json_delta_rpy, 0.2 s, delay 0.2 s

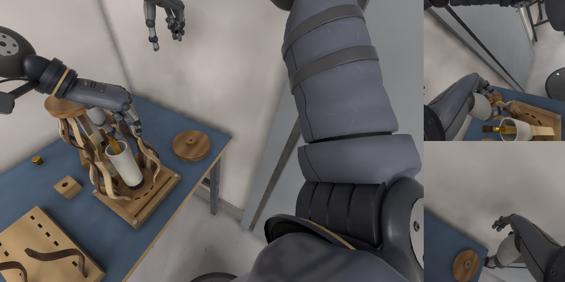R 626 -293 382, 0 0 -100, 34 -94 0, 72, tips 15 3 125, 24 90 126, 7 90 125, -10 40 66, -21 39 59. L 470 -84 268, -4 -8 -100, 42 91 -8, 13, tips 16 -27 124, 15 -67 126, 6 -43 72, -10 -41 63, -22 -39 57. Base. Camera 113 -51 569, 53 -42 -74, -62 -79 0

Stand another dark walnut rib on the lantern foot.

{"left": {"position": {"x": -21.5, "y": 41.7, "z": 3.4}, "rotation": {"roll": -0.1, "pitch": -0.3, "yaw": 8.4}, "grip": 0.11, "middle": {"middle_x": 0.1, "middle_y": -0.4, "middle_z": 1.2}, "ring": {"ring_x": 0.0, "ring_y": 0.0, "ring_z": 1.5}}}
